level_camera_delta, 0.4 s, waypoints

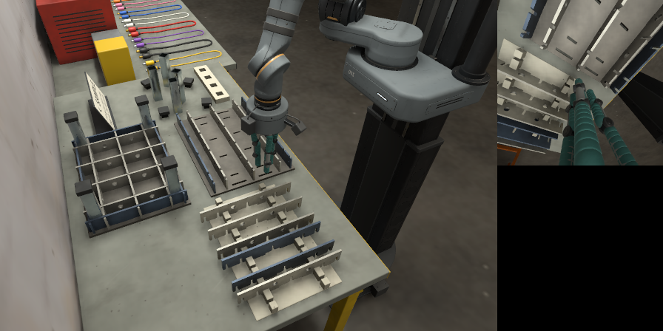R 46 693 725, 0 100 0, -19 0 98, 24. Base. Camera 783, 0 70 72, 100 0 0

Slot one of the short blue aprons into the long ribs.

R493500362500553500500
